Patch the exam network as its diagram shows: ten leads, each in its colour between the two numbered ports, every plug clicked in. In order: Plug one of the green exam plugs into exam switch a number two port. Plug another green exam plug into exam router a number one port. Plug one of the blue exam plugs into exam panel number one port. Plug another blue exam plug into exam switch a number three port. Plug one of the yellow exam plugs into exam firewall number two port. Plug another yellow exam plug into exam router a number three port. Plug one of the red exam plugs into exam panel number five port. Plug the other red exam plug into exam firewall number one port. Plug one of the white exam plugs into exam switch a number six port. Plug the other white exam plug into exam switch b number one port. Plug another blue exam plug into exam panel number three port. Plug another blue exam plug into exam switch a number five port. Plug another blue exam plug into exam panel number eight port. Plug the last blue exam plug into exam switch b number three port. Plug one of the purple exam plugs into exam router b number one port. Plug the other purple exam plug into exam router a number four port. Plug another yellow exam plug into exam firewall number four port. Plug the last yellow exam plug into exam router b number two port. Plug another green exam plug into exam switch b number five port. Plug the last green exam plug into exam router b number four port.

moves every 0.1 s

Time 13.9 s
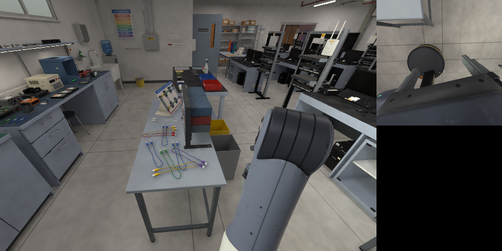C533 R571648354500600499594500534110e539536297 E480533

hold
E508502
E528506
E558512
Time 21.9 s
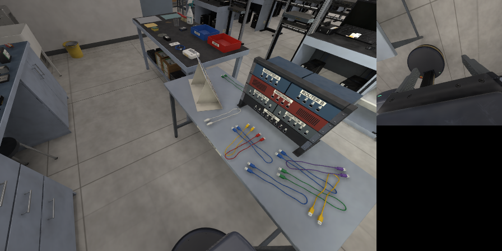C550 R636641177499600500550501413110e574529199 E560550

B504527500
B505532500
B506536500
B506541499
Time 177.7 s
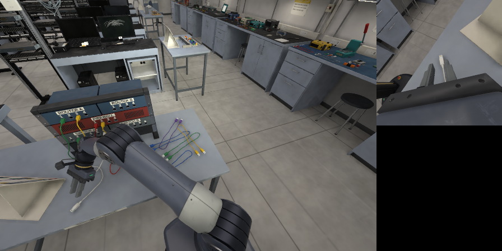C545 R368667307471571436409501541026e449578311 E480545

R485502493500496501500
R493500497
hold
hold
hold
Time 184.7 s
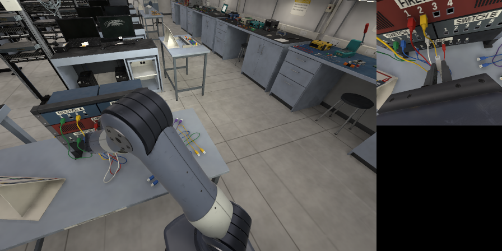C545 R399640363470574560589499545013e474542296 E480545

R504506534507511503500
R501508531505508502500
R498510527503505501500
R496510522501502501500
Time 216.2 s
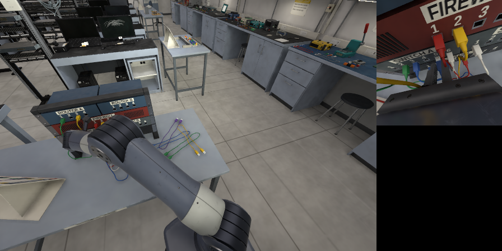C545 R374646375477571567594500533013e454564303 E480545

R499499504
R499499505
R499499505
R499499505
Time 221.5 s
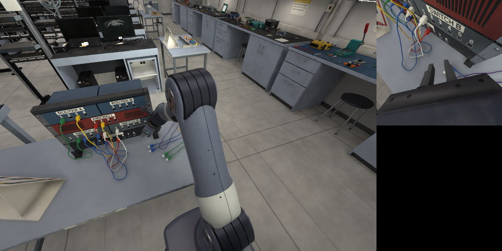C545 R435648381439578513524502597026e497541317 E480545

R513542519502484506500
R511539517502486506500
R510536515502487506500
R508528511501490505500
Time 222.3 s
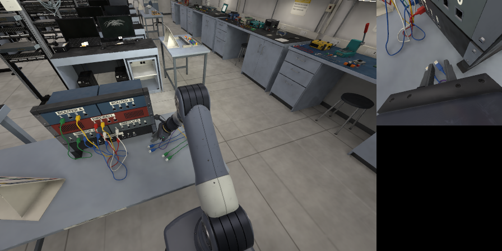C545 R440669390429570498498500600026e499562340 E480545

hold
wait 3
R500500499
hold
hold
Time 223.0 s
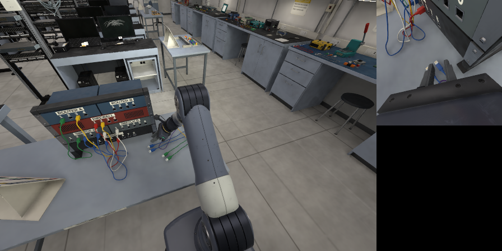C545 R440669390429570499498500600026e499562340 E480545

hold
R499502499
R498506498500499500500
R496512497500497499500
R494517496500496499500
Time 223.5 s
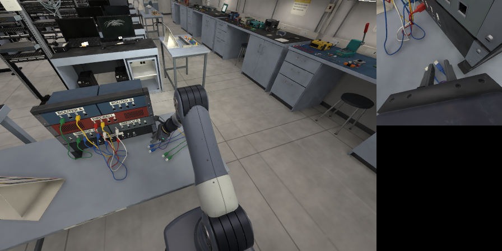C545 R439672389430571497496500600026e498564341 E480545

R494518497500496500500
R496517497
R498514498500499500500
R499512499
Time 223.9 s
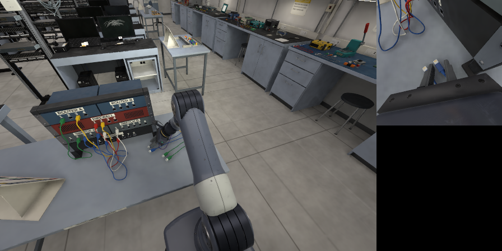C545 R436680388430571494492500600026e495570344 E480545

R499508500
R500505499
hold
hold
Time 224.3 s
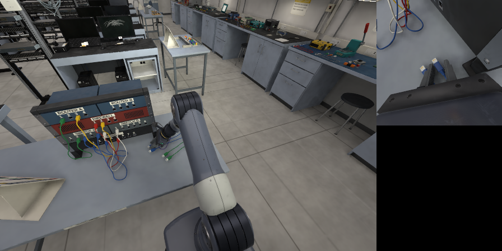C545 R436683388430571494492500600026e495572345 E480545

R500499499500500500474
hold
hold
R501499500
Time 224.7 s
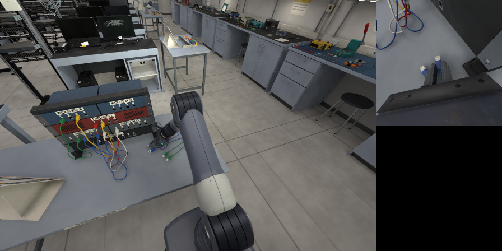C545 R436683388430571494492500600014e495572345 E480545

hold
hold
hold
R501496499
R501491499
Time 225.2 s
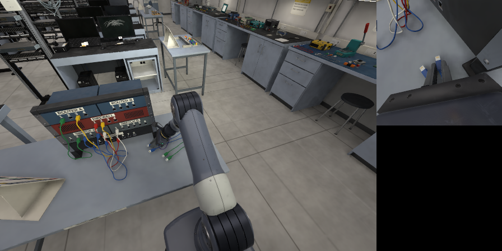C545 R436682388430571494492500600013e495572345 E480545

R502484498
R504477497500502500500
R509471495500505499500
R514466492500507498500
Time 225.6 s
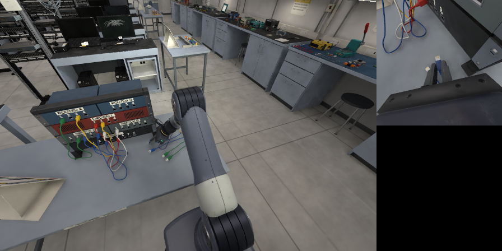C545 R438673387430572497496500600013e497564341 E480545

R520463489500510497500
R525461487500514497500
R527461485499515497500
R528460485499515496500
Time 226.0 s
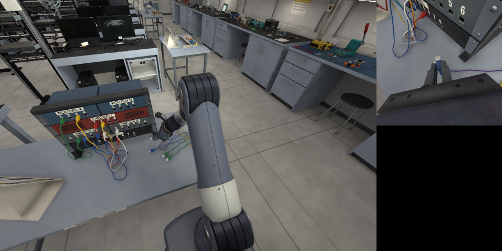C545 R448657382434575510515500599013e503546327 E480545

R528462485499514496500
R527462484499515496500
R520465485498516496500
R510469486498516497500
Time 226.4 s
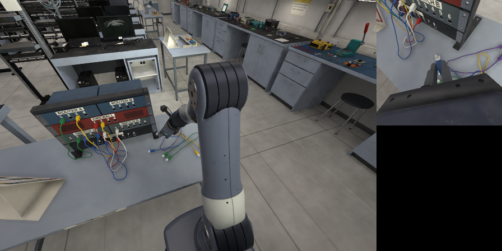C545 R458641376442579523537500593013e510533308 E480545

R494478488499515497500
R480485489499515497500
R469491490498516497500
R465495491498515498500
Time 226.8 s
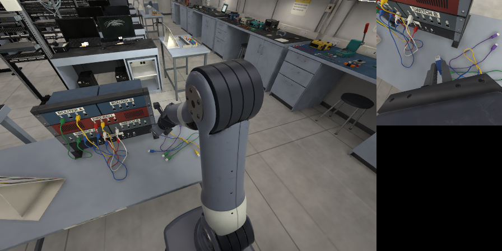C545 R451634371453582533557500582013e508529296 E480545

R463496491498515499500
R465496491498514500500
R466497492499514500500
R465501493499515500500
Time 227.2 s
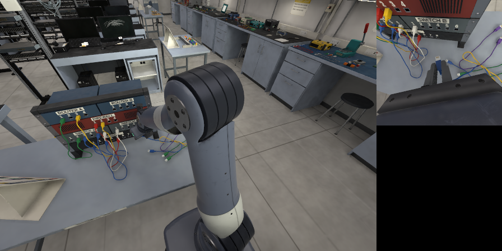C545 R435632367463583541574500568013e500529294 E480545

R467507496500516500500
R474517502503516502500
R482526507505514503500
R490531510506512504500
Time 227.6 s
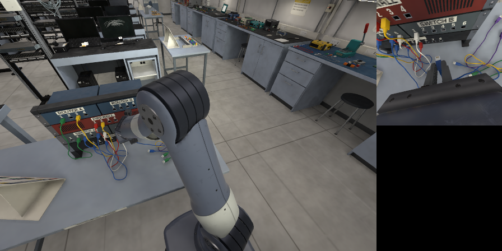C545 R424640368472581551587499550013e488535298 E480545

R495533512507510504500
R497534513507508504500
R496533516507508504500
R495530519506507504500
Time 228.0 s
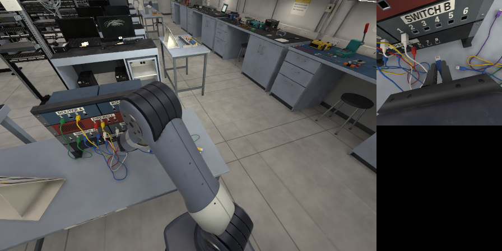C545 R421654374475574563593499538013e477544305 E480545

R494523521504504503500
R495516521502502501500
R495511520
R496507515
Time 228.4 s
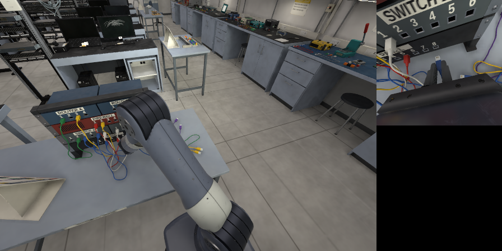C545 R418663383476571566594500534013e470553312 E480545

R498504509
R499502505
hold
hold
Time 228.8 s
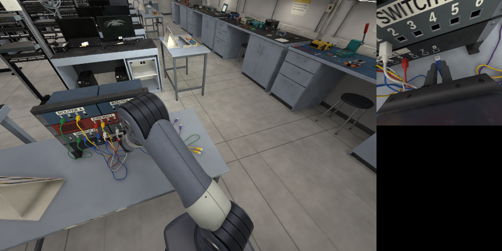C545 R417665386476571566594500534013e470555314 E480545

hold
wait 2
R501498501
R500498503
R500498505
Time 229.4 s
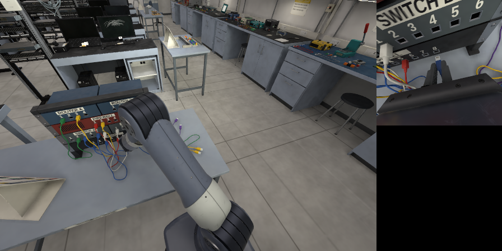C545 R417664387476571566594500534013e470555315 E480545

R500498505
R499498504
R499499504
R500499504
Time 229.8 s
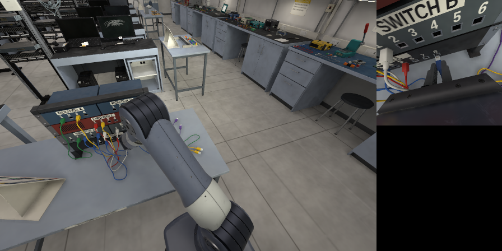C545 R416664389476571566594500534013e470556316 E480545

R500499504
R500499504
R500499504
R500499504
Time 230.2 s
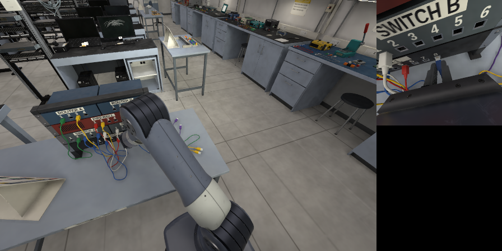C545 R415664390476571566594500534013e470556316 E480545

R499499505
R499498506
R499498506
R499498506
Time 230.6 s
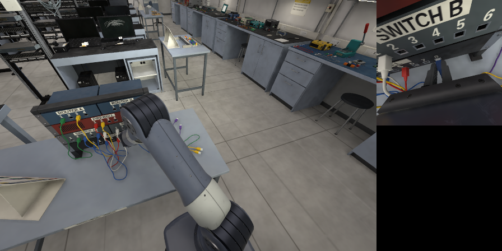C545 R415664392477572566594500534013e469557317 E480545

R499498507
R499498508
R498498508502501501500
R498498508
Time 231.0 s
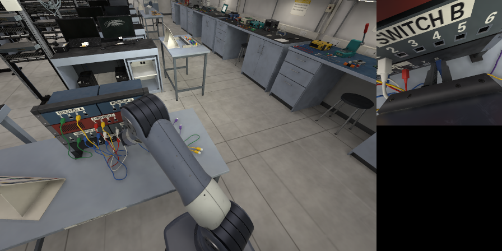C545 R414664393477571566594500533013e469558318 E480545

R498498508
R498498509
R501500501500500500500
R501499501501500501500
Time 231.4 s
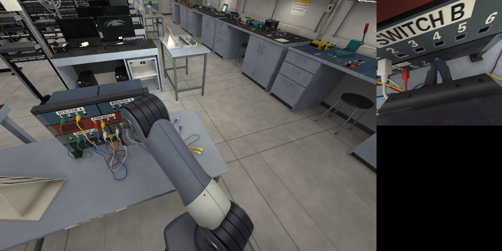C545 R414664393477572566594500533013e469558318 E480545

hold
hold
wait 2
R502498500501500500500
R502498499
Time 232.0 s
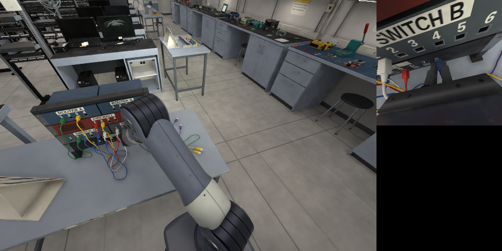C545 R414664393476571566594500533013e469558318 E480545

hold
R502498498
hold
hold
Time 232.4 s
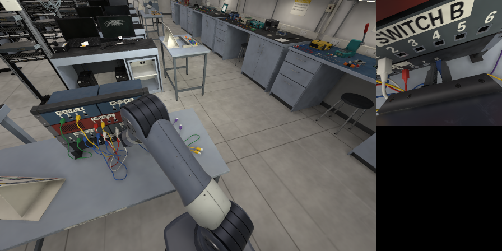C545 R414664393476571567594500533013e469558317 E480545

hold
R501499499
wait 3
R501499499500500500514
R501499499500500500508
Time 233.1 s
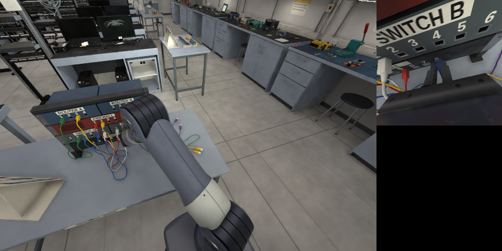C545 R414664393477571567594500533018e469558318 E480545

hold
hold
R502498499
R503495496
R504492492500500500505
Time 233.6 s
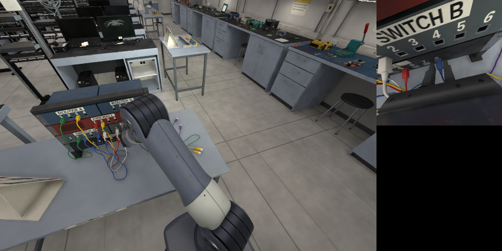C545 R415664392477571567594500533021e469557317 E480545

R505489488
R506486485
R507482483500499500500
R509476482499498500483
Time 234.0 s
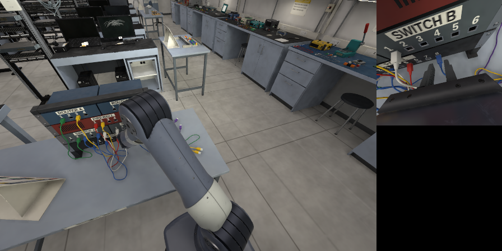C545 R417658386476571567594500534026e472551312 E480545

R510469483498498499500
R510463485497497499500
R511458487496496499500
R512454488495496498500
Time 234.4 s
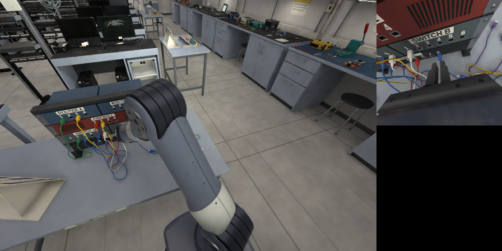C545 R421643380474574563592500538009e482540304 E480545

R512454488495495498500
R511456488495493498500
R511464491496491498500
R511473493496488497500
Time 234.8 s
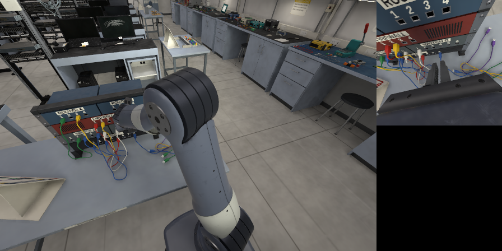C545 R425624375471578555588500547009e494531295 E480545

R511483495497486497500
R510489497498484498500
R511491498498482499500
R510494498499482499500
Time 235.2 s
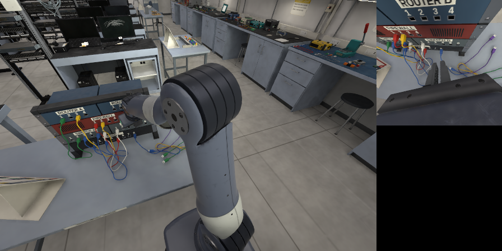C545 R430619373462582543575500567009e501529293 E480545

R510498498499482499500
R510506499500482500500
R510517502501483501500
R510529503501483502500
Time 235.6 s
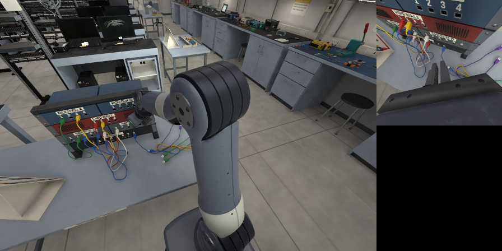C545 R433622373452582532555500584009e503529296 E480545

R510539505502482504500
R510545505502483505500
R511548506502483505500
R510546505502483505500
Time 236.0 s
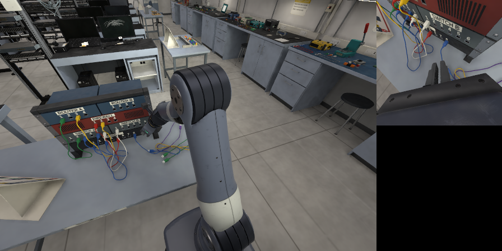C545 R437640375440577519532501595009e501536310 E480545

R511548505502482505500
R510544504502484505500
R509541504502485504500
R507532503501488503500
